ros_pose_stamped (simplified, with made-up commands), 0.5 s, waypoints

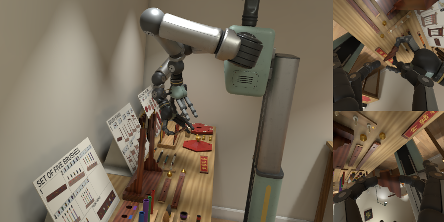R 320 -131 204, -56 41 -72, -71 -69 16, 41, tips 0 -30 129, 23 79 145, 0 28 131, -23 78 145. L 323 -82 324, -12 -20 -97, 72 -69 5, 34, tips 0 27 145, 23 -103 129, 0 -25 147, -23 -103 129. Base. Camera 158 1508 743, 13 -96 -25, -98 -16 9
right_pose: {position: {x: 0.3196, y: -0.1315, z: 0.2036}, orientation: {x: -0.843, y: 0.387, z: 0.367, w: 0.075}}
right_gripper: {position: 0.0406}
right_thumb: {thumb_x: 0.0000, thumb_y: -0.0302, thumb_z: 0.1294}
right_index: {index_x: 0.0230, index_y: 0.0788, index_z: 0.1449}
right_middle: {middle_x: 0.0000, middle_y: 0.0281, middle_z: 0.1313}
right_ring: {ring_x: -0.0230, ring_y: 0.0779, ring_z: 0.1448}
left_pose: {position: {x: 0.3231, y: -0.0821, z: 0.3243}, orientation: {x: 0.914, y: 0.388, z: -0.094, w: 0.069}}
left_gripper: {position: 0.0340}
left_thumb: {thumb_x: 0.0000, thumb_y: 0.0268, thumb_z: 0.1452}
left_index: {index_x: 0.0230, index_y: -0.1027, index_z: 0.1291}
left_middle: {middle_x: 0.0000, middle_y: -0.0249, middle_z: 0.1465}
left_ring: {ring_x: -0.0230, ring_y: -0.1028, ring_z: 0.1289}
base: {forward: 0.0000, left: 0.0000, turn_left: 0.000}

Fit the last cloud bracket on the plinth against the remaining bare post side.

right_pose: {position: {x: 0.3241, y: -0.1258, z: 0.2114}, orientation: {x: -0.858, y: 0.334, z: 0.379, w: 0.089}}
right_gripper: {position: 0.0256}
right_thumb: {thumb_x: 0.0000, thumb_y: -0.0212, thumb_z: 0.1254}
right_index: {index_x: 0.0230, index_y: 0.0778, index_z: 0.1449}
right_middle: {middle_x: 0.0000, middle_y: 0.0161, middle_z: 0.1265}
right_ring: {ring_x: -0.0230, ring_y: 0.0785, ring_z: 0.1451}
left_pose: {position: {x: 0.3201, y: -0.0853, z: 0.3248}, orientation: {x: 0.935, y: 0.333, z: -0.099, w: 0.072}}
left_gripper: {position: 0.0345}
left_thumb: {thumb_x: 0.0000, thumb_y: 0.0269, thumb_z: 0.1451}
left_index: {index_x: 0.0230, index_y: -0.1021, index_z: 0.1295}
left_middle: {middle_x: 0.0000, middle_y: -0.0246, middle_z: 0.1464}
left_ring: {ring_x: -0.0230, ring_y: -0.1032, ring_z: 0.1293}
